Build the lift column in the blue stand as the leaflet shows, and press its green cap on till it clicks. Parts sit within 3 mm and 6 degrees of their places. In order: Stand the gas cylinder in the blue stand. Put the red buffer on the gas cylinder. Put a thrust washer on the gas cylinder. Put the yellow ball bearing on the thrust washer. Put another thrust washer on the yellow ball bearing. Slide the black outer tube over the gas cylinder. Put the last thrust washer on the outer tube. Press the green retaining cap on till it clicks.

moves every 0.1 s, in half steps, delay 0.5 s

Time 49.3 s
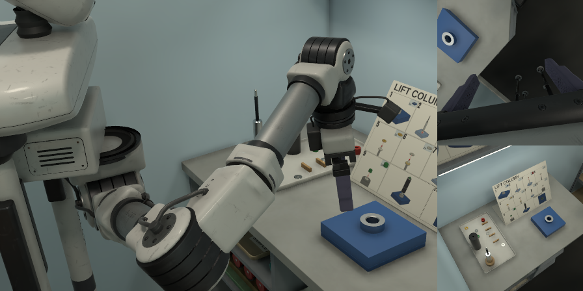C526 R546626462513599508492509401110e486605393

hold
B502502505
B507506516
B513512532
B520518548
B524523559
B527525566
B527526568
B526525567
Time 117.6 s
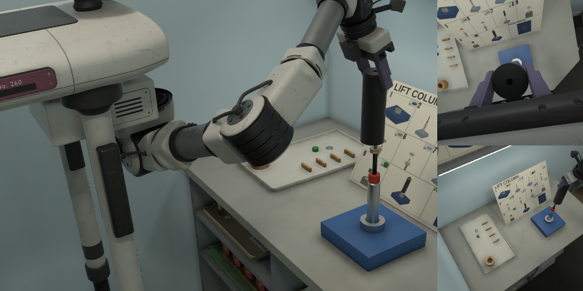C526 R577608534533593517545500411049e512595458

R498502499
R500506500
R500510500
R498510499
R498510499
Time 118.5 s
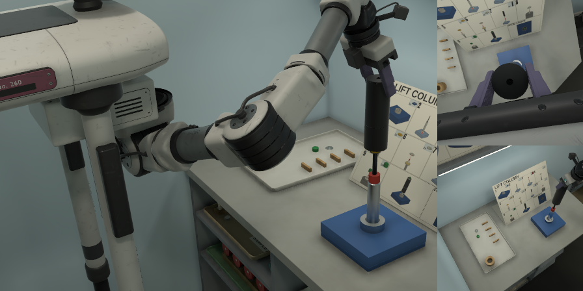C526 R579612534534593517545500411049e513597457

hold
R500498500
hold
R500502500
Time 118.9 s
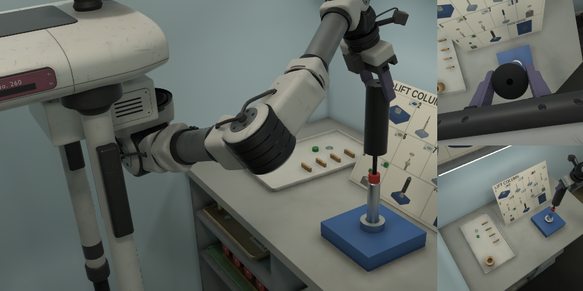C526 R579615534534593517545500411049e513599456

R498522499
R498548499
R500572500
R500586500
R498592499
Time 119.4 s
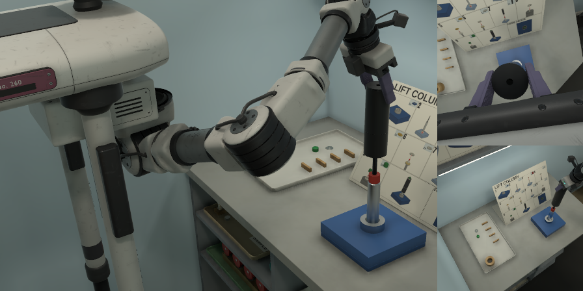C526 R579616534534593517545500411049e513599456

R498588499
R498574499
R498556499
R498528499
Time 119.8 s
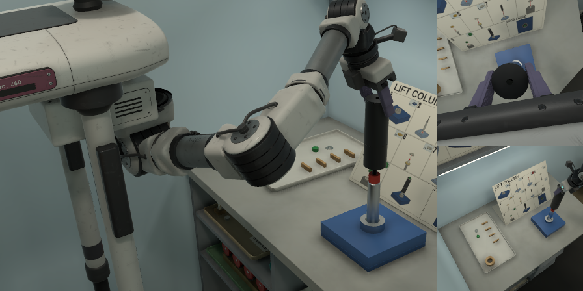C526 R579628534534593517545500411049e512607453

R498508499
hold
hold
hold
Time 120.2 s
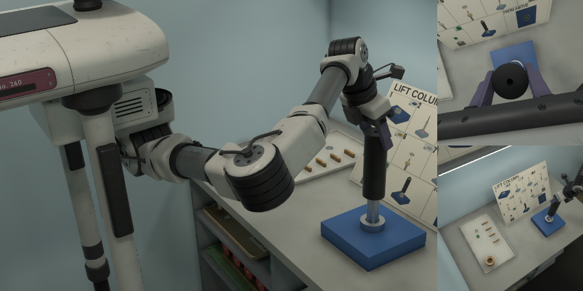C526 R579644534534593517545500411049e512613451

R498498499
R498502501499500498500
R498504501
R498506499
R500506500
R500508500
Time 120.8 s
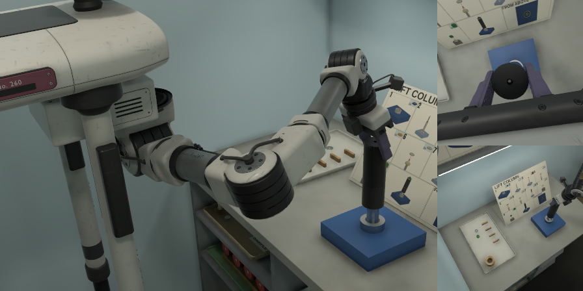C526 R579648534534593517545500411049e511615450

R499506502
R498504499
R498504499
R500504500
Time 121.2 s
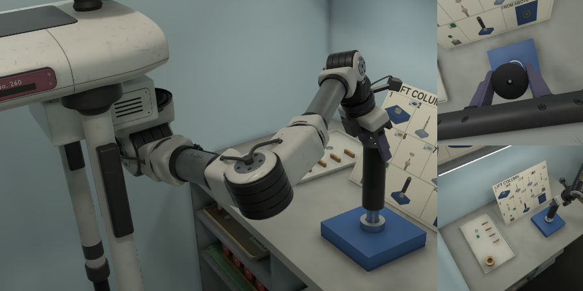C526 R578649534535592516545499411049e511616450

R500504500
R500498500
hold
hold
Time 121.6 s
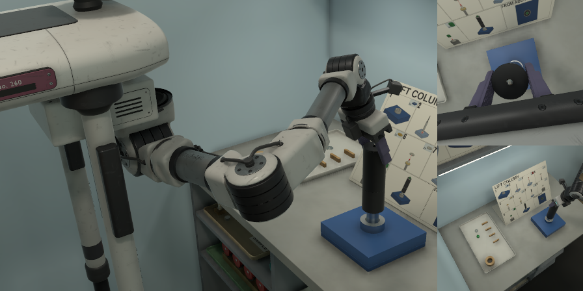C526 R578651534535592516545499411049e511616450

hold
hold
hold
R500500500500500500514
hold
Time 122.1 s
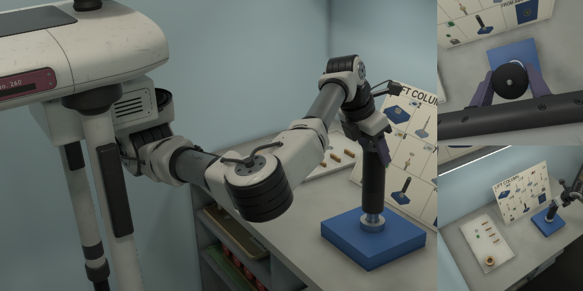C526 R578651534535592516545499411049e511617450

hold
hold
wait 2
R495490496
R484472491
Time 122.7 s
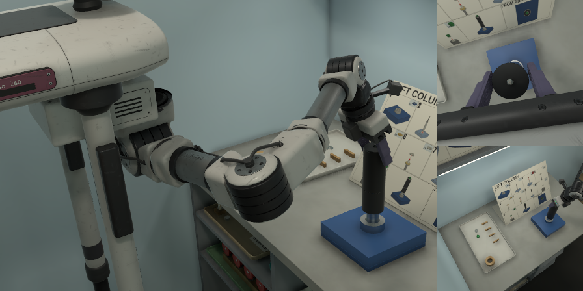C526 R578651534535592516545499411062e511617450

R473452494
R464436508
R464444535500496500500
R474472574502492501500
R485498600502490499500
R492514610501490498500
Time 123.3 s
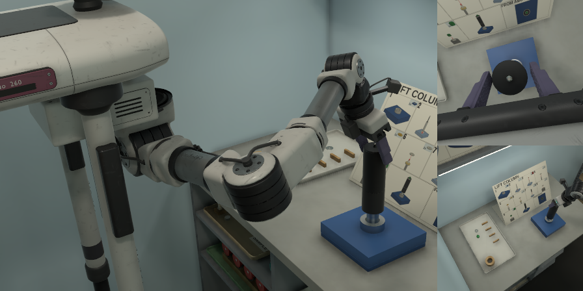C526 R577649534535592516545499411063e510615449

R496520611501492498500
R499524608501492498500
R499528608502490499500
R500530606502490499500
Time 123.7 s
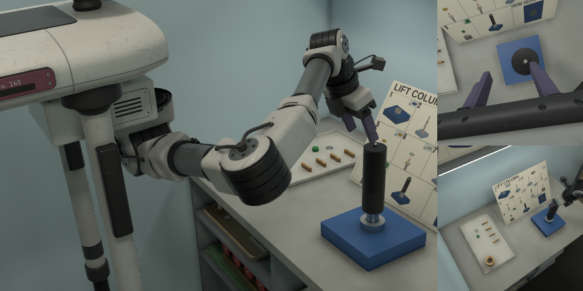C526 R570639541535592518547499412063e512609452

R500532606502492499500
R502534605501492498500
R502536605501492498500
R503538603502492499500
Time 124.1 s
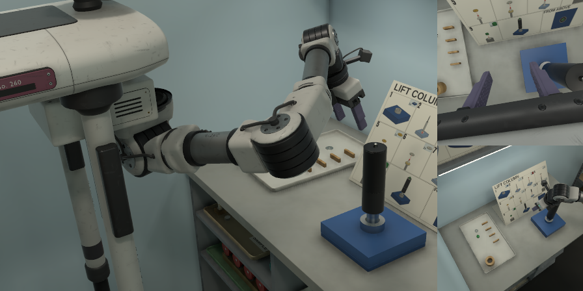C526 R569642564534592520553499415063e525606467

R503540603502492499500
R505542602502490499500
R503544601501490498500
R504546599501492498500
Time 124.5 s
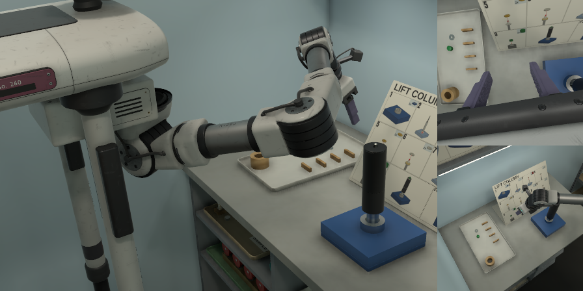C526 R569649587534591523558499419063e536606484

R504550599502492499500
R504554597502492499500
R506556593502492499500
R506560592502492499500
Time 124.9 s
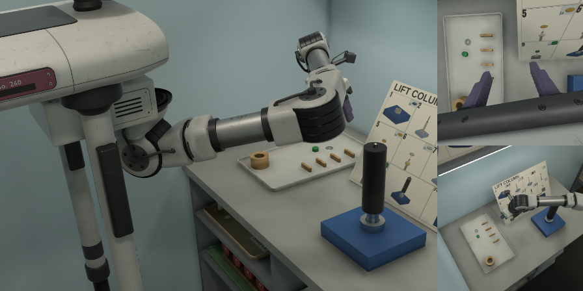C526 R570659612532591526564500423063e543611509

R505566587502494499500
R505572583502494499500
R504578570501494496500
R504582556501496498500
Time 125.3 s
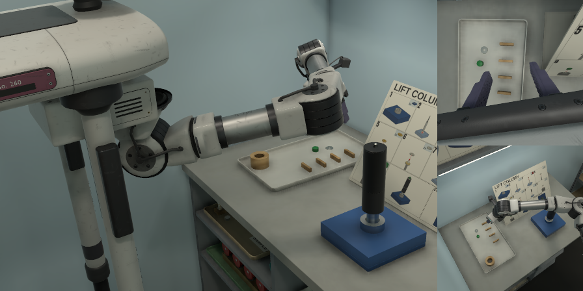C526 R571669633531591529568500427063e545617528

R503576538502498499500
R503562520502498499500
R503542505
R502520501
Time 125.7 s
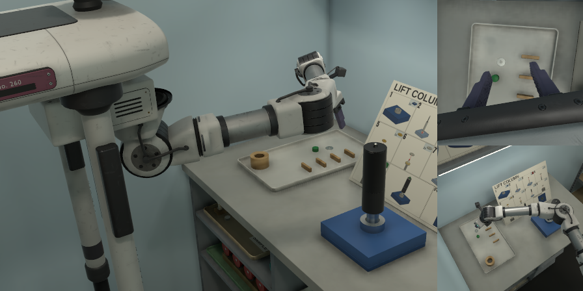C526 R572681649530590531571500430063e543624541

R502506501500500500500
R500500500
hold
R500502500500500500475
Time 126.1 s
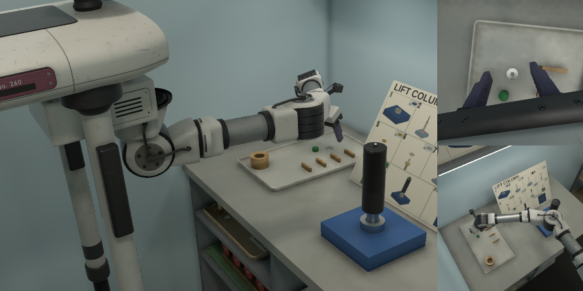C526 R572697658530590532573500432063e540633551

R500506500
R500510500
R500512500
R500512500
R500510500
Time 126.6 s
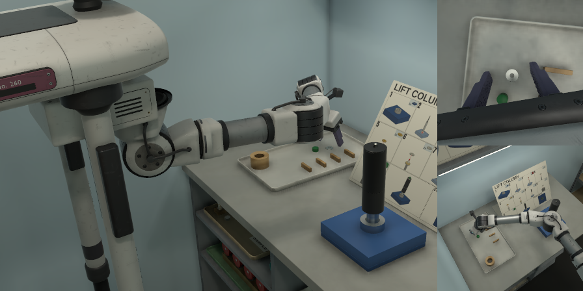C526 R572699658530590532573500432063e540634551

R500508500
R500508500
R500508500
R500506500
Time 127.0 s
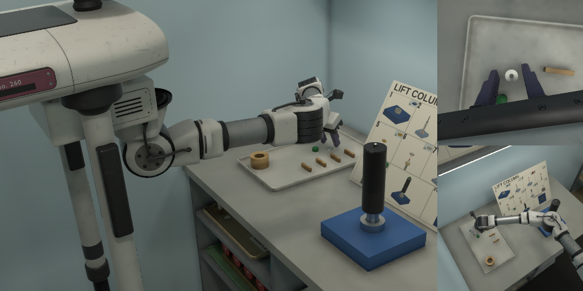C526 R573701658530590532573500432038e540635551

R500506500
R500508500
R500500500
hold
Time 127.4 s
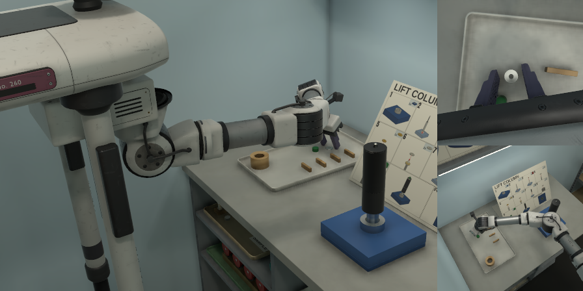C526 R573703658530590532573500432038e539636551

hold
hold
hold
hold
R500500500500500500481
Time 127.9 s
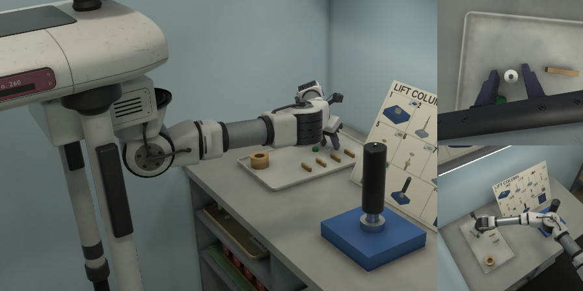C526 R572704658530590533573500432038e539636551

R500502500
hold
hold
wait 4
R500480492
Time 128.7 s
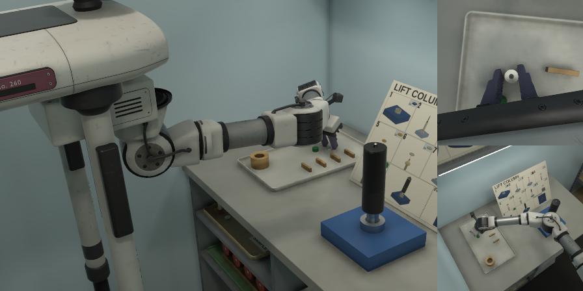C526 R572704658530590533573500432022e539636551

R501456482500502500500
R501434461500504500500
R501428442500504500500
R503428426500506500500
R502432417500508500500
R502434411499508502500
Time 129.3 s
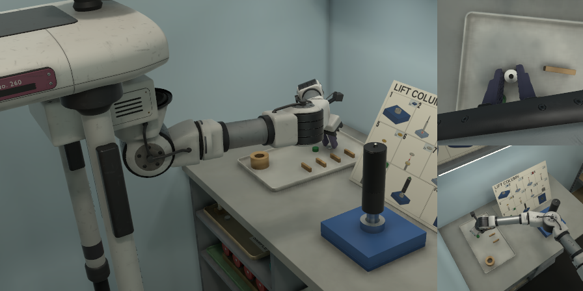C526 R572701657530590532573500432022e540636551

R502438409499508502500
R503440407499508502500
R501442404500508500500
R501442404500506500500
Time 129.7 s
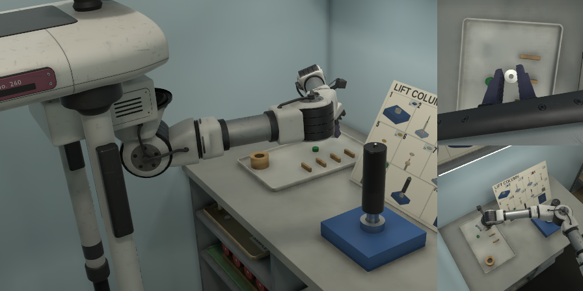C526 R573686644532589531570500429022e544627538

R502444402499508502500
R504446403499508502500
R502448402499508502500
R502448401500508500500
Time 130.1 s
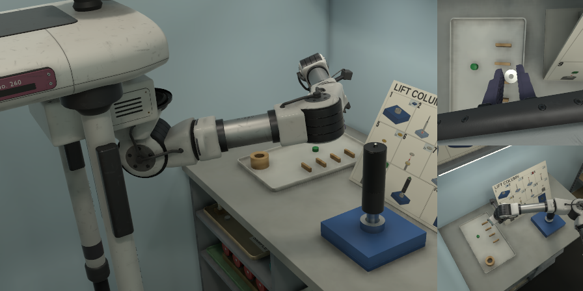C526 R573672622534589530566500425022e545617515

R502450401498508499500
R502452401498508501500
R502452401499508502500
R504454397500508500500
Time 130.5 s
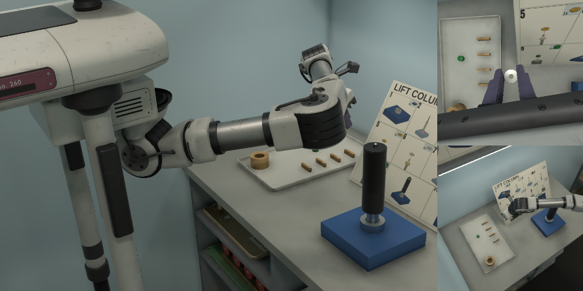C526 R573662604535589528562500421022e542612500

R502454396500508500500
R502456396500508500500
R502460396499510502500
R502464396499510502500
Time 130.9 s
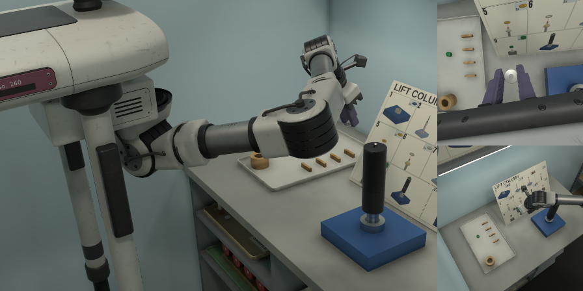C526 R573651583537590525557500418022e535607482

R502468396500508500500
R503476399500508500500
R502488409500508500500
R501508434
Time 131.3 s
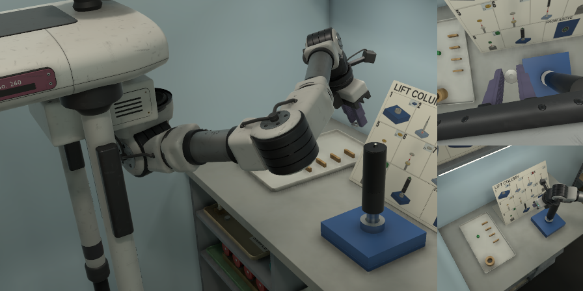C526 R573642561538589523552500415022e523605465

R501522461498504499500
R501518484e494516492
R499508496e501510498
hold
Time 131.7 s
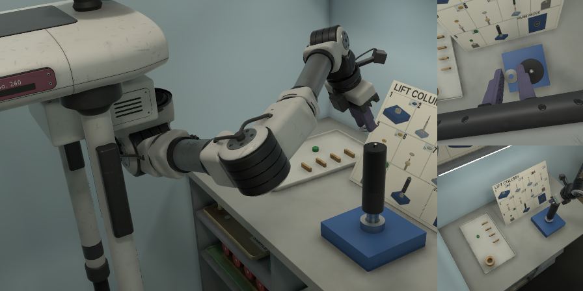C526 R574636540540589521547500412022e510605452

hold
R512500503
R521502508
R522506509
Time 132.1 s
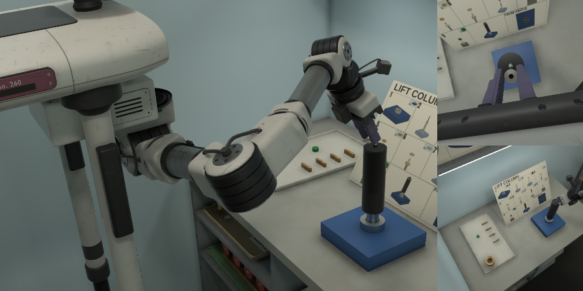C526 R574639532540589520545500410022e504609446

R517508507
R510508503
R504510501
R500512500
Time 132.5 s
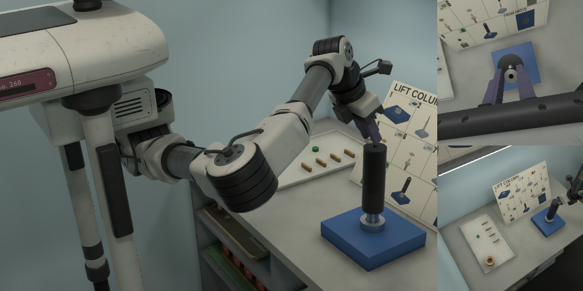C526 R575639533540589520544500410022e505610446

R500512500
R500508500
hold
hold
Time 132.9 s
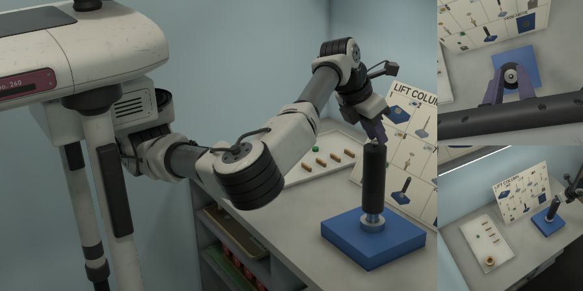C526 R578640534540589520545500410022e507610448

hold
R500500500500500500515
hold
hold
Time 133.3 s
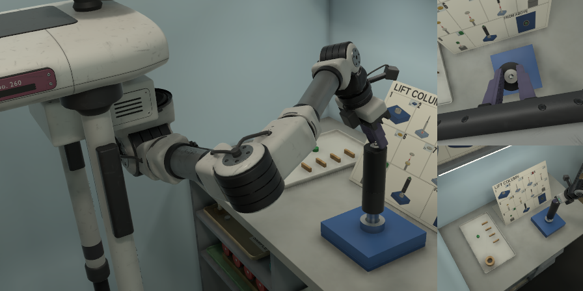C526 R578642534540589520544500410022e507611448

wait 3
R499488504
R498466508
R496452528500496500500
R493452558499492502500
R489472586499488502500
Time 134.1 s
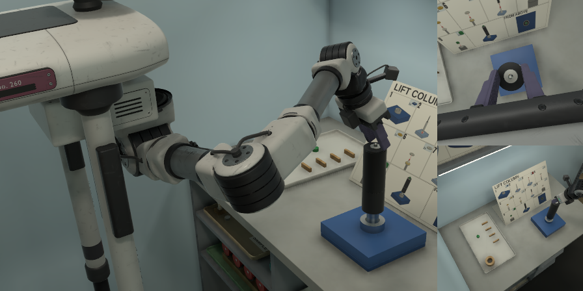C526 R578642534540589520544500410037e507611448

R486496602500488500500
R483516608500486500500
R483528608500486500500
R485536606500486500500
